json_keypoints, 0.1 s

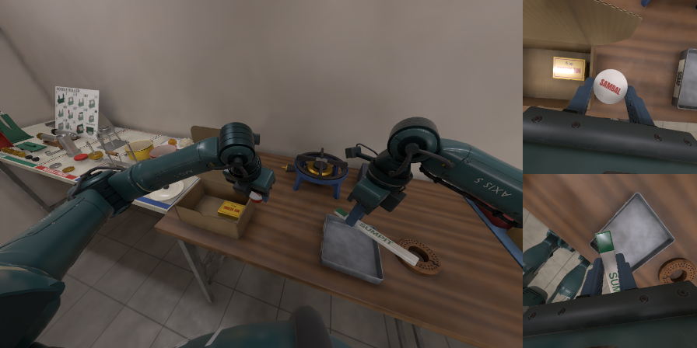R 427 -139 161, 3 11 -99, 76 -65 -5, 21. L 458 111 159, 40 -5 -92, -24 -97 -5, 49. Base. Head 13 37. Camera 114 19 493, 78 17 -60, 22 -98 0
{"right": {"points": [423.8, -152.5, 280.5, 411.5, -125.5, 162.4, 442.7, -152.6, 160.2]}, "left": {"points": [410.4, 117.5, 268.9, 449.5, 77.6, 157.3, 466.2, 144.6, 160.5]}, "base": [0.0, 0.0, 0.000], "head": [0.220, 0.640]}

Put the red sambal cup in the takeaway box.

{"right": {"points": [423.8, -152.9, 280.6, 412.1, -126.4, 162.4, 442.0, -152.3, 160.3]}, "left": {"points": [410.2, 117.2, 269.1, 449.6, 78.0, 157.5, 465.9, 143.7, 160.7]}, "base": [-2.8, 35.1, 0.002]}
